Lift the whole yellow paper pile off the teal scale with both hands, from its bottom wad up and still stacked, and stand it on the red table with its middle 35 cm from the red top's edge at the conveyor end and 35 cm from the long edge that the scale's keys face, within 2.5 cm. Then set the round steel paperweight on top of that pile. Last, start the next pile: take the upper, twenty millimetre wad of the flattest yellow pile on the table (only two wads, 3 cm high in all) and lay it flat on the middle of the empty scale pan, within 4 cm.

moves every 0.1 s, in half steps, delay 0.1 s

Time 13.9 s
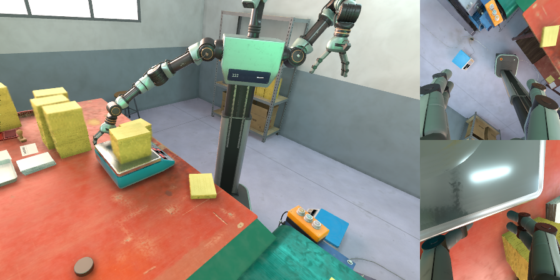C530 R357686533471593476423463449059t500461645i512537647m488537647e432588580 L640549512500600500400500502126t500575645i512426647m488426647e664481587

R515498486
R515498479500498500500
R518500472500494500500
R519498459499490498500
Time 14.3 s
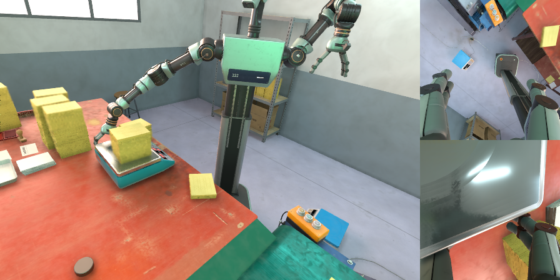C530 R360687530471593477423463448059t500461645i512537647m488537647e432588581 L640549512500600500400500502126t500575645i512426647m488426647e664481587

R522498445499490498500
R526498430497490499500
R531498420498488501500
R535498422500488500500
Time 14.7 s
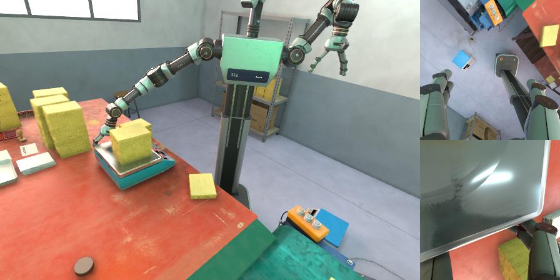C530 R361687524474593473429463441059t500461645i512538647m488537647e432590577 L638548514500600499400500502126t500575645i512426647m488426647e665481587

R537498426500490500500
R537498433500490500500
R536498438498490501500
R538498442498490501500t500499500
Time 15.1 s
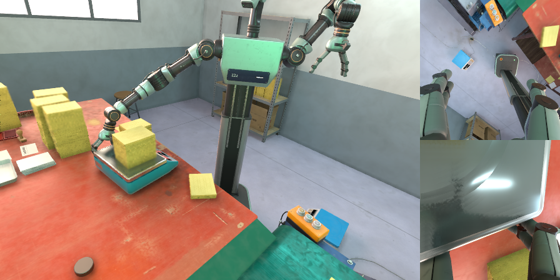C530 R365687511477593471436463433059t500462645i512538647m488537647e435592570 L639548512500600500400500502126t500575645i512426647m488426647e665481587

R542500439500488500500
R544500440500486500500t500498500
R549498440498486501500
R550500441498486501500
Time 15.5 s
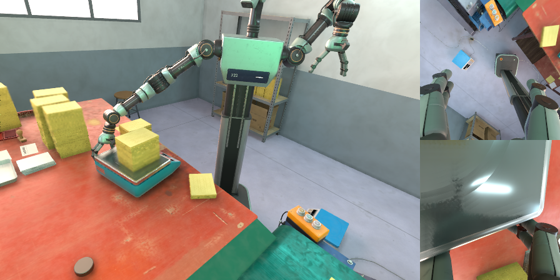C530 R370687502481593469443463426059t500462645i512539647m488537647e437594564 L639548513500600500400500502126t500575645i512426647m488426647e665481587

R551500443500486500500
R552500445500486500500t500498500
R555500445498484501500
R556500447498484501500i500498499
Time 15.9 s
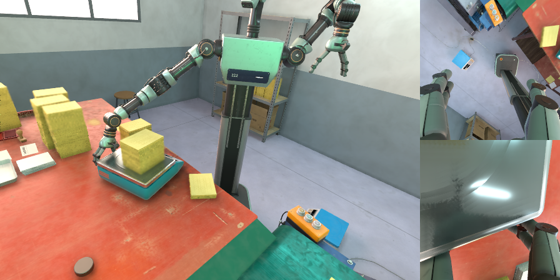C530 R376687492484593467452463421059t500461645i512539647m488537647e439596558 L639548512500600500400500502126t500575645i512426647m488426647e665481587

R557500448500484500500t500498500
R559500452499484498500i500498500
R559500455497484499500t500498500
R558500457498484501500i500497500
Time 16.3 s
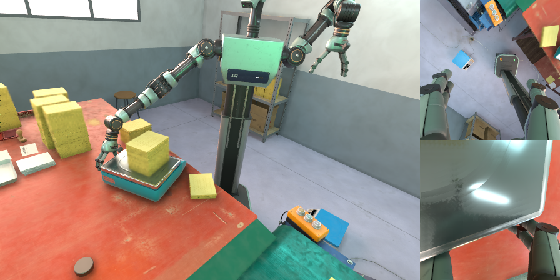C530 R383687483488593465461463416060t500461646i512539646m488537647e442597554 L639548512500600500400500502126t500575645i512426647m488426647e665481587

R554500465500486500500
R546500472500488500500
R539500479
Ri500497500
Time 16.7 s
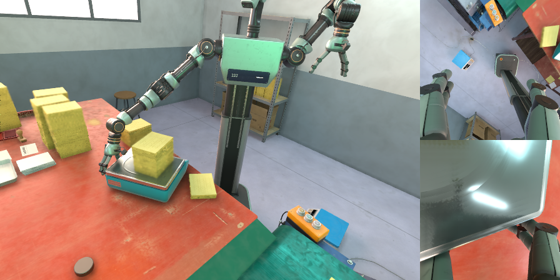C530 R389687476491593464468463412060t500461646i512539647m488537647e444598551 L639548512500600500400500502126t500575645i512426647m488426647e665481587

hold
Ri500497500
Rt500499500
hold
